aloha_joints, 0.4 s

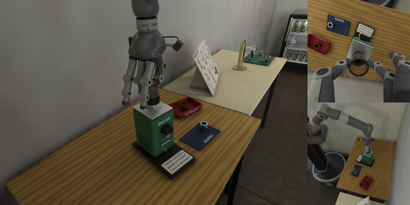R joints 36 43 24 78 -39 74 -112, 665 -225 262, 0 0 -100, 13 99 0, 42, tips 0 -34 175, 30 95 176, 0 31 177, -30 98 176. Torso joints 720. Camera 420 291 544, 36 -78 -51, -92 -39 -6
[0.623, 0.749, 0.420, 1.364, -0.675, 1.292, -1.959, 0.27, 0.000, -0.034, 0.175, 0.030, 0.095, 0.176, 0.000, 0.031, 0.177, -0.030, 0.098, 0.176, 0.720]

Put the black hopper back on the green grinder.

[0.578, 0.737, 0.344, 1.369, -0.609, 1.270, -1.606, 0.17, 0.000, -0.005, 0.165, 0.030, 0.095, 0.176, 0.000, -0.013, 0.158, -0.030, 0.098, 0.176, 0.720]
